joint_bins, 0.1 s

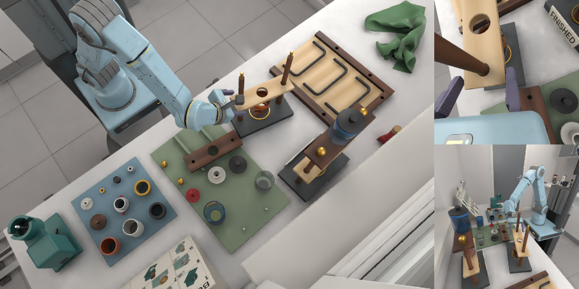R joints -17 23 -1 117 70 51 39, 510 275 147, 18 77 -61, 97 -23 1, 72. Torso joints 459. Base. Camera 853 -21 1055, -31 18 -93, 61 79 -5

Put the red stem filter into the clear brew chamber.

128 129 128 126 127 129 129 255 128 128 128 128
